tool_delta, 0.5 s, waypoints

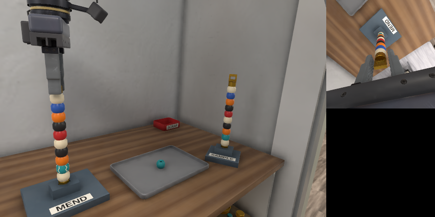R -203 64 399, 0 100 0, 30 1 -95, 31. Base. Camera 314, 1 24 97, 100 -4 0

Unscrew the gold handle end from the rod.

R500500500500499635500 B500500500
